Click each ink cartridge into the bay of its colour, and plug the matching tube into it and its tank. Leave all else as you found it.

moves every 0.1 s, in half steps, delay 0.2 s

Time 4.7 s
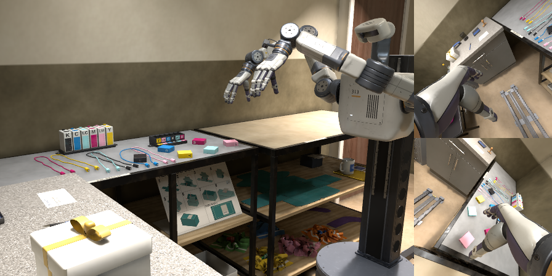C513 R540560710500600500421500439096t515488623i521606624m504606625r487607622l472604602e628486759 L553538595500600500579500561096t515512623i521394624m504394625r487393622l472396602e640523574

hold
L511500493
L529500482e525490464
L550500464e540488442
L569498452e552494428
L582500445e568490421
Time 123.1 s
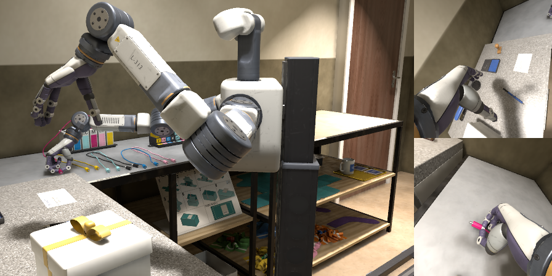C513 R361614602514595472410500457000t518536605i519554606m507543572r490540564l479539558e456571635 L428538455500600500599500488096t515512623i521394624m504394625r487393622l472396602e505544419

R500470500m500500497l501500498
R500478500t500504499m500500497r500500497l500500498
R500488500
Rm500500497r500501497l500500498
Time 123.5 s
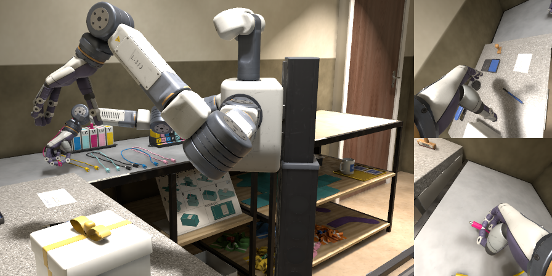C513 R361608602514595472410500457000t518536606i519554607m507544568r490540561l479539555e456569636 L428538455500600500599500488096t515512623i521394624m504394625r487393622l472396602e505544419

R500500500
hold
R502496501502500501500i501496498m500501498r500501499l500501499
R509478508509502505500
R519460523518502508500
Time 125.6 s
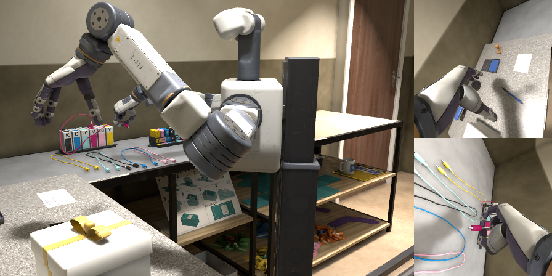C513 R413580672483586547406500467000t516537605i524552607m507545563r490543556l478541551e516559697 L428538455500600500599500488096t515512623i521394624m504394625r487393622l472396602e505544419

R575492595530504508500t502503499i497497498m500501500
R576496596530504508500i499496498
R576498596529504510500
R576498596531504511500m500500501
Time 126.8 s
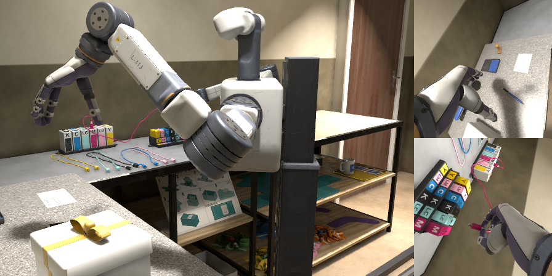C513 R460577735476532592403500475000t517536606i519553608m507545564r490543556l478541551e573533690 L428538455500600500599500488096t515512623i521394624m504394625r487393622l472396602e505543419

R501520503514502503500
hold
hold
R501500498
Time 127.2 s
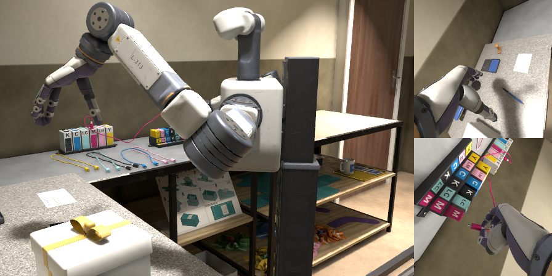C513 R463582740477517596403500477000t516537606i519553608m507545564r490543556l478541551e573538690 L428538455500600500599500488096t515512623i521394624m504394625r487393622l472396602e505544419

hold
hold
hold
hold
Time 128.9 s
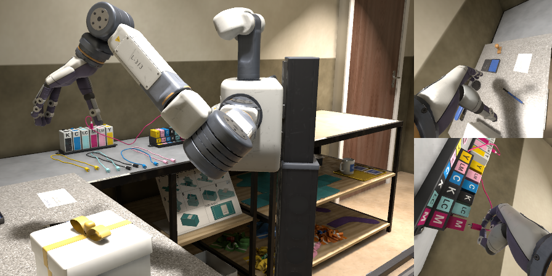C513 R463585739474516595405478477000t517537606i520553608m507545563r490543556l478541551e572544691 L428538455500600500599500488096t515512623i521394624m504394625r487393622l472396602e505543419

hold
R500504500
R502508501
R502512501
R500510500
R500510500
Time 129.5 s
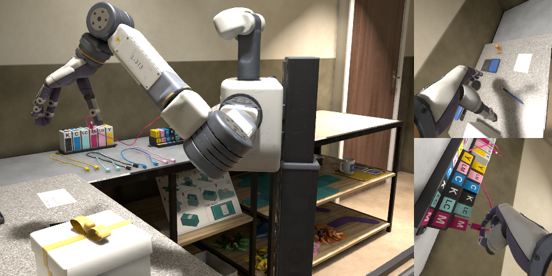C513 R463586739474516595405478478000t517537606i520553608m507545563r490543556l478541551e572544691 L428538455500600500599500488096t515512623i521394624m504394625r487393622l472396602e505543419

R500512500
R500514500
R501516503t502508497i501492496
R501516503t503509496i501491495
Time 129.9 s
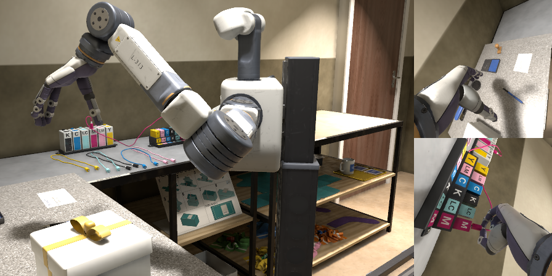C513 R463588739474515595405478478000t516537605i520553608m507545563r490543556l478541551e571544692 L428538454500600500599500488096t515512623i521394624m504394625r487393622l472396602e505543419

R501514503t503510495i501489494
Rt503511494i501487492
Rt503512493i501486491
Rt504513493
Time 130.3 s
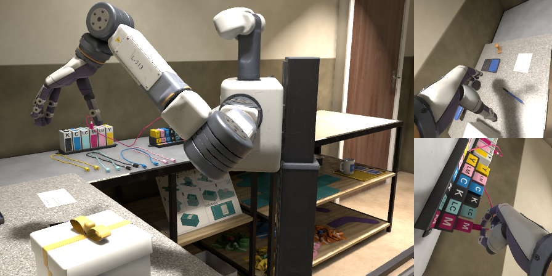C513 R463588739474515595405478477000t515538605i519554608m507545563r490543556l478541551e571544692 L428538454500600500599500488096t515512623i521394624m504394625r487393622l472396602e505543419

Ri503486491
R502510501t505515492i504484490
R502518501t505516491i504483489
R504528500i504483488
R506538501t506516490
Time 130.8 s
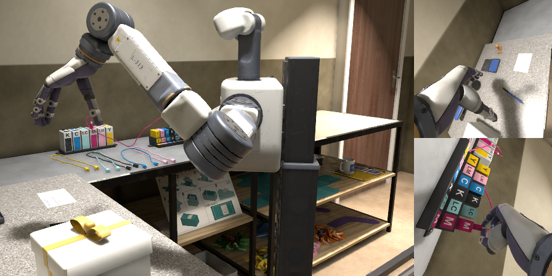C513 R463588739474515595405478478000t514539605i519553608m507545563r490543556l478541551e570544692 L428538454500600500599500488096t515512623i521394624m504394625r487393622l472396602e505543419

R508546502i504482487
hold
R506540506
hold
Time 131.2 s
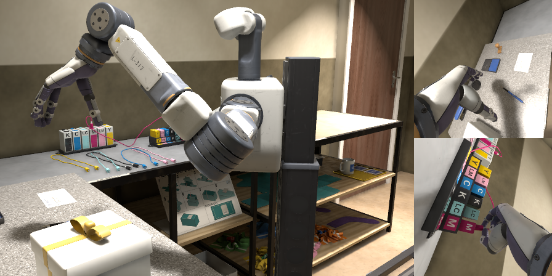C513 R463590739474513596406476477000t512540605i519555609m507545563r490543556l478541551e569545693 L428539453500600500599500488096t515512623i521394624m504394625r487393622l472396602e505543419

hold
R503524502t507514492i504482488
R502512501t507512493i504483489e512504495
R503502499t506511494i503484490
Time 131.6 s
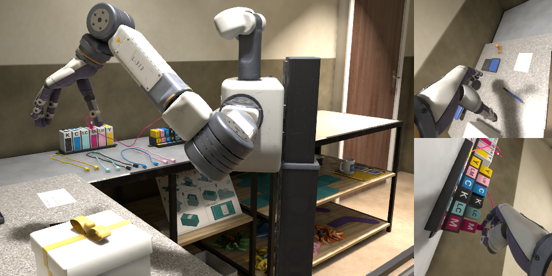C513 R464590739474514595406476478000t512541605i519555609m507545563r490543556l478541551e569545692 L428539454500600500599500488096t515512623i521394624m504394625r487393622l472396602e505544419

R503496499t506510494i503485491
R501496498t505509495i503486492
Ri502487492
hold
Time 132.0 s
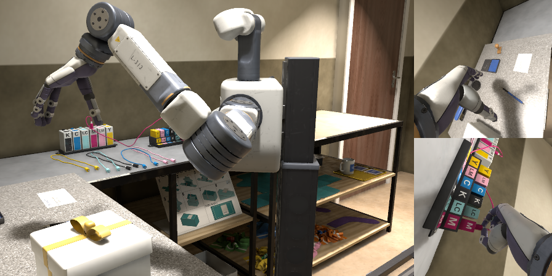C513 R464590739474516595405478478000t515539606i519554609m507545563r490543556l478541551e572545691 L428538455500600500599500488096t515512623i521394624m504394625r487393622l472396602e505544419

Rt504507496i502491494
Rt503504498i501493496
R501498498
R500498500t502505498i499492495
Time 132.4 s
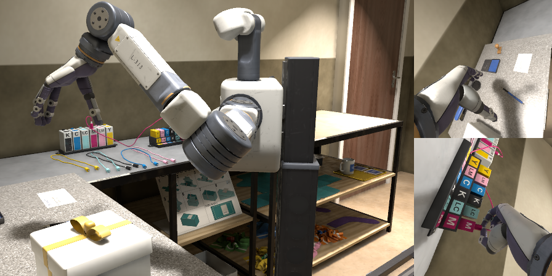C513 R464589739474515595405478478000t516539606i521554609m507545563r490543556l478541551e571545691 L428538455500600500599500488096t515512623i521394624m504394625r487393622l472396602e505544419

Rt502505498i500493496
Rt502505498
hold
Rt502506497i501493495
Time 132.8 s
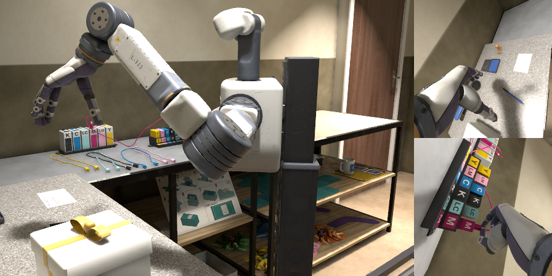C513 R464589739474516595405478478000t516537606i519553609m507545563r490543556l478541551e572545691 L428538455500600500599500488096t515512623i521394624m504394625r487393622l472396602e505544419

hold
Rt502503498i501497497m500500502r500499502l500500501
R501500498t502497500i500505498m500499506r500499504l500499503
Rt501493501i499510499m500497508r500497507l501497506
Rt501492502i499511500m499499508r500498508l501498507
R502502492t501493502i499507501m499500506
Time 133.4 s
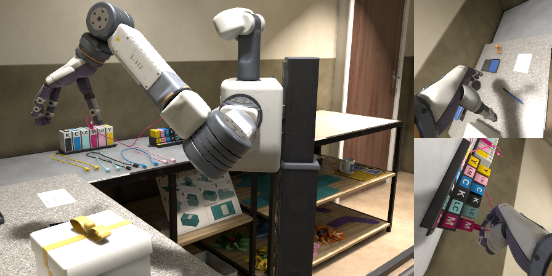C513 R464589739474515595405478478000t517536606i519555607m507544566r490542559l478541553e572545691 L428538455500600500599500488096t515512623i521394624m504394625r487393622l472396602e505544419

R505502482t500497499r500500502
R511500465498498499500t500500499m500500502r500500501
R512498447492496498500
R504496424485492494500
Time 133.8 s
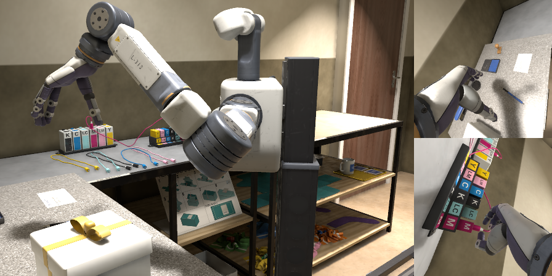C513 R465589735473516595405478477010t518529607i518565608m506544574r490540565l478539559e573544691 L428538455500600500599500488096t515512623i521394624m504394625r487393622l472396602e505544419

R489496406478488490500
R467494401472484489500
R447492399467482486500
R441492402466482483500
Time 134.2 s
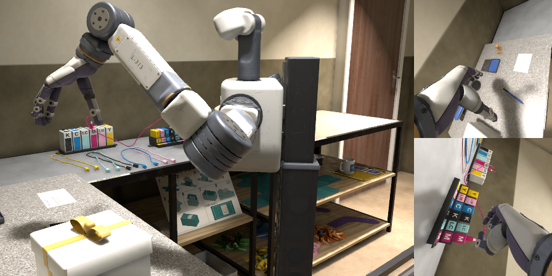C513 R463589716467532589406480472010t518529607i518565608m506543574r490540566l479539559e575540689 L428538455500600500599500488096t515512623i521394624m504394625r487393622l472396602e505544419

R440492404466484483500
R440494404466484483500
R440496404466484483500
R438498403466484483500
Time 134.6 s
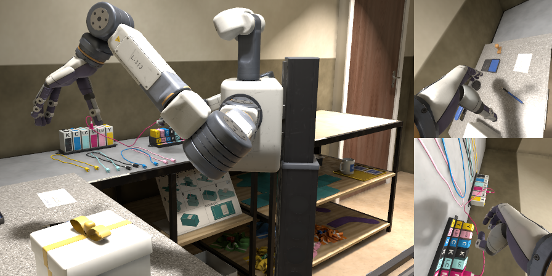C513 R450588694463557574408485465010t518529607i518565608m506543574r490540566l479539559e565539694 L428538455500600500599500488096t515512623i521394624m504394625r487393622l472396602e505544419

R439500405467484481500
R438504403466484479500
R436506402466484479500
R436510402468486480500
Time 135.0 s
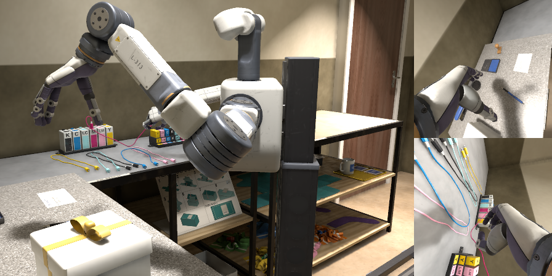C513 R437589673465577553410488458010t518529607i518565608m506543574r490540566l479539559e546545699 L428538455500600500599500488096t515512623i521394624m504394625r487393622l472396602e505544419

R439514405469486478500e388530499
R438516407469486478500e390528488
R436516406471488479500e389526481
R437524404469488478500e393524474
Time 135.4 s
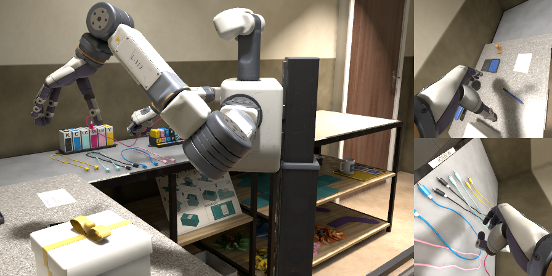C513 R423591651475592530414492450010t518529607i518565608m506543574r490540566l479539559e522553698 L428538455500600500599500488096t515512623i521394624m504394625r487393622l472396602e505543419

R436522406472488477500e395524466
R438524407472488477500
R438526407472488477500
R442532419471488474500
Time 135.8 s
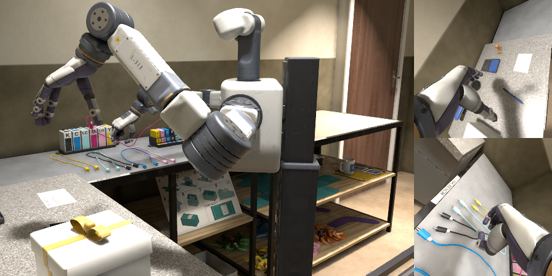C513 R411597629490599507417496444010t518529607i518565608m506543574r490540566l479539559e499559691 L428538455500600500599500488096t515512623i521394624m504394625r487393622l472396602e505544419

R454538435472488473500
R471540463476492477500
R487534486483494486500
R498520499491496492500
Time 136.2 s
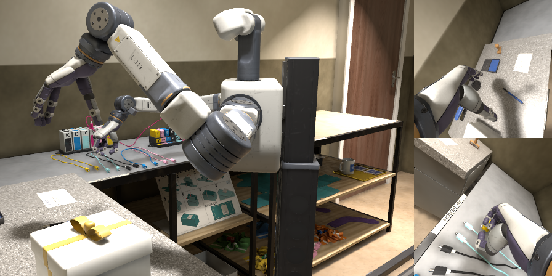C513 R402604615508599489422500438010t518529607i518565608m506543574r490540566l479539559e486563682 L428538455500600500599500488096t515512623i521394624m504394625r487393622l472396602e505544419

hold
hold
hold
R501508498502502501500
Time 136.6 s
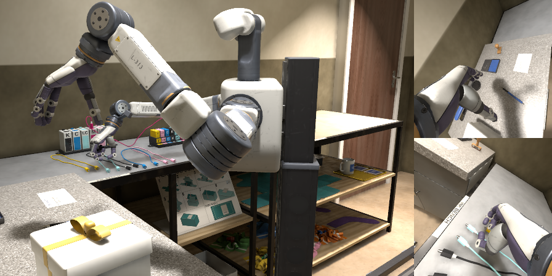C513 R401607614514598483423500436010t518529607i518565608m506543574r490540566l479539559e483567679 L428538455500600500599500488096t515512623i521394624m504394625r487393622l472396602e505544419

R504518498
R506530497502502501500
R506536494
R505536496
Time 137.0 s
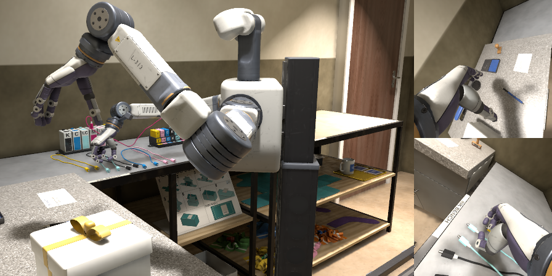C513 R402611613513598484422500437010t518529607i518565608m506543574r490540566l479539559e484568679 L428538455500600500599500488096t515512623i521394624m504394625r487393622l472396602e505544419

R502532497
R501522498
R501514498
hold
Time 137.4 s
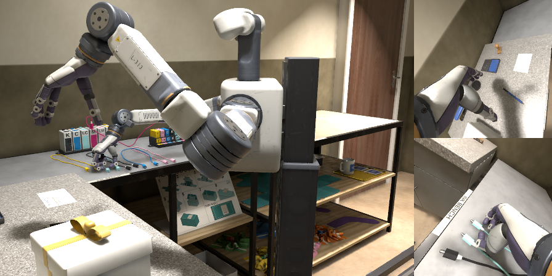C513 R403617613513598484422500437010t518529607i518565608m506543574r490540566l479539559e484571679 L428538455500600500599500488096t515512623i521394624m504394625r487393622l472396602e505544419

hold
hold
Rr500501500
Rt500505500i500495500
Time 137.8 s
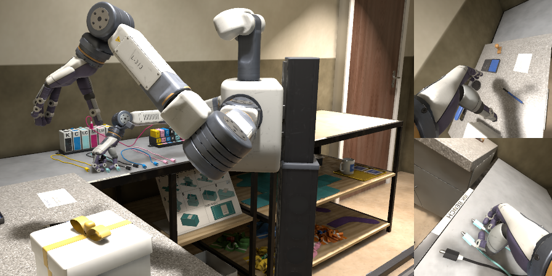C513 R403618613513598484422500437009t517530607i518565608m506543574r490540566l479539559e484571679 L428538455500600500599500488096t515512623i521394624m504394625r487393622l472396602e505544419

R500504500
R500506500i500495500
Ri501495500
Ri501495500
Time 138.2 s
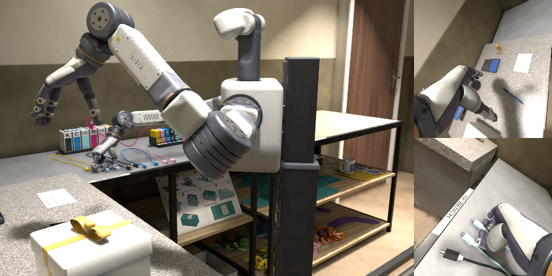C513 R403618613513598484422500437003t518534606i518560608m506543574r490541566l479539559e484571679 L428538455500600500599500488096t515512623i521394624m504394625r487393622l472396602e505544419

Rt500497500i501495500
Rt500499499i500499499
Rt500503498i500497497m500500498r500500498l500500499
R501502503t501509496i501493495m500500497r500500497l501500497
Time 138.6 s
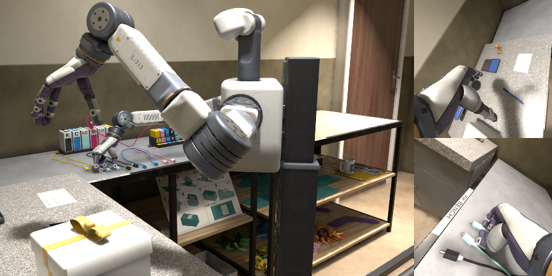C513 R403618612512598484422500437002t518533606i519556608m506543574r490541566l479539559e484571679 L428538455500600500599500488096t515512623i521394624m504394625r487393622l472396602e505544419

R501496503t501509496i502492496m500500497e501490503
R500486500i501493497m500500497r500500497
R498474499t500504499i500496499m500500497r500500497l501501498
R500466500t500502500i500498500m500500497l501500498
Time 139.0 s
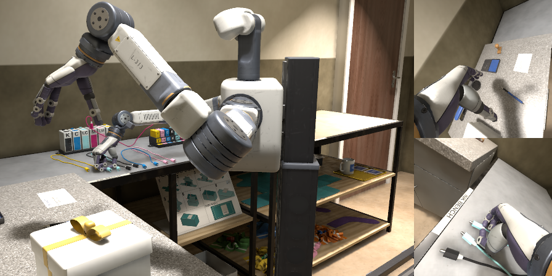C513 R403617613513598484422500437000t518537605i520553606m506543571r490540563l479539557e484570679 L428538455500600500599500488096t515512623i521394624m504394625r487393622l472396602e505543419

R500462500m500500497r500500497l500500498
R500466500t500503499i500497499m500500497l500500498
R500474500m500500497r500501497l500500498
R500482500
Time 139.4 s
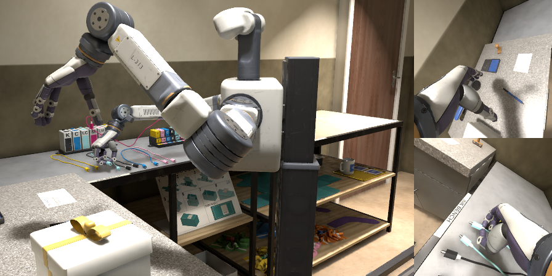C513 R403609613513598484422500437000t517536606i519554607m506543567r490540560l479540554e484567679 L428538455500600500599500488096t515512623i521394624m504394625r487393622l472396602e505543419

Rt501504498i501496498m500501498l500501499
hold
Rr499501499l500501499
hold
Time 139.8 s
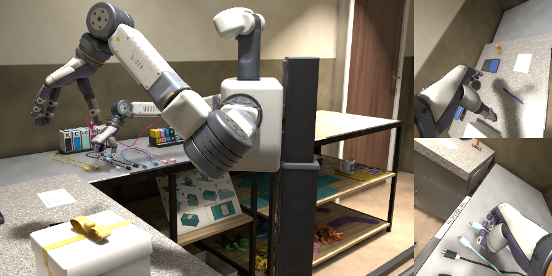C513 R403607613513598484422500437000t517536606i519554607m506544564r490541558l479540552e484566680 L428538455500600500599500488096t515512623i521394624m504394625r487393622l472396602e505543419

R498488503504502505500
R494468510513506510500
R483450530522508517500
R470446557531510522500
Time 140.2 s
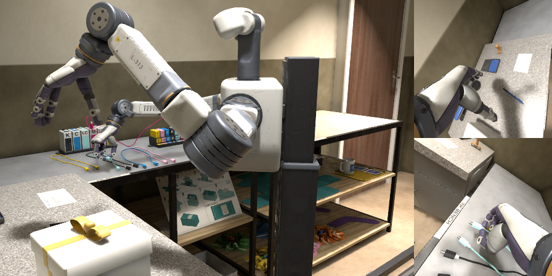C513 R402605613510599487421500438000t518536606i519554607m506544564r490542557l478541552e484566680 L428538455500600500599500488096t515512623i521394624m504394625r487393622l472396602e505543419

R458448578538512526500
R452450588540512527500e502462508
R451452590541512525500r500501499l500501500e498466503
R451454590542514524500m500501499e497472501
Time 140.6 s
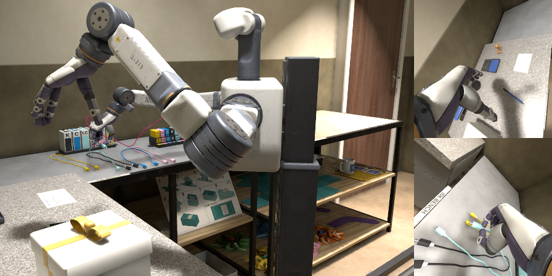C513 R393593630491599514416500445000t518536606i519554607m506544564r490542557l478541552e485557682 L428538455500600500599500488096t515512623i521394624m504394625r487393622l472396602e505544419

R450456589543514525500t501505498i501495498l500501499e496474500
R449460590543512525500t501506497 Le497502501
R447464589544512523500t501507497i501494497
R446466591545514521500t501508496i501493496
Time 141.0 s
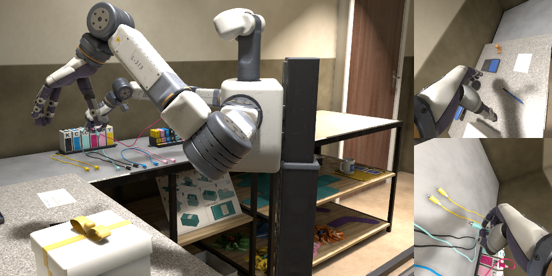C513 R382583650477586545411500454000t518536606i520553607m506545563r490543556l478542551e484551682 L428538455500600500599500488096t515512623i521394624m504394625r487393622l472396602e505544419

R447474594546514519500t501509496i501492496
R444476595548514520500t501509495i501492495
R444480595549514519500
R444482595549512519500t501509496i499492495
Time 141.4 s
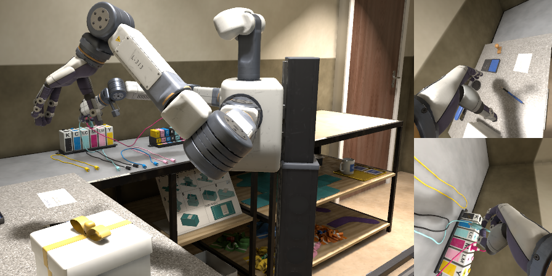C513 R370575672472562573407500464000t517537606i521553608m506545563r490543556l478542551e480550679 L428538455500600500599500488096t515512623i521394624m504394625r487393622l472396602e505544419

R447490589550512517500
R455506576549512514500
R467522550541510512500
R483532522532508509500
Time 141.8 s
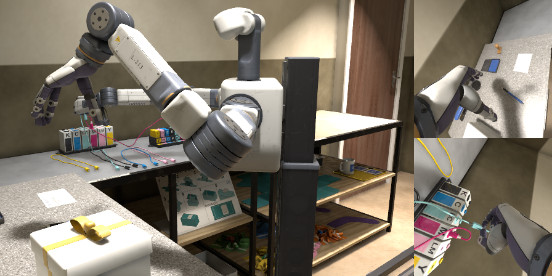C513 R359572691474529592404500473000t516537606i519553608m506545563r490543556l478542551e474553673 L428538455500600500599500488096t515512623i521394624m504394625r487393622l472396602e505544419

R494530506520504505500
R500514500510502503500t502508497i501492496
Rt502505498i501495497m500500499
Rt502504499i501496498
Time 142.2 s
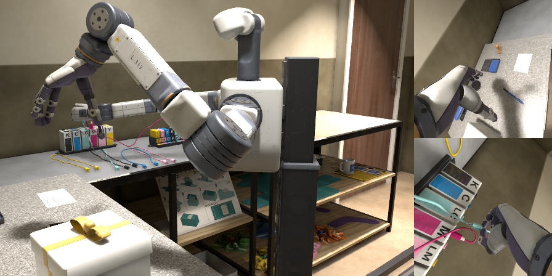C513 R356576695477512597403500477000t516537606i519553608m506545563r490543556l478542551e471557670 L428538455500600500599500488096t515512623i521394624m504394625r487393622l472396602e505544419

Rm500499500
hold
Rt501505498m500500501l501500501
R499502502
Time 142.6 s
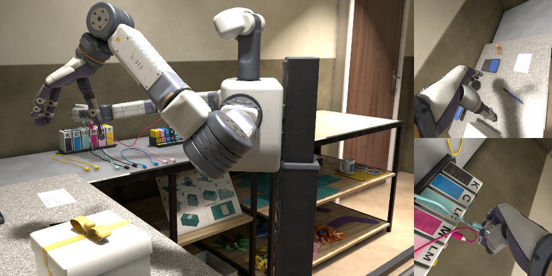C513 R356576694477512597403500477000t517537606i519553608m506545563r490543556l478542551e471557669 L428538455500600500599500488096t515512623i521394624m504394625r487393622l472396602e505544419

hold
hold
R500500500
hold
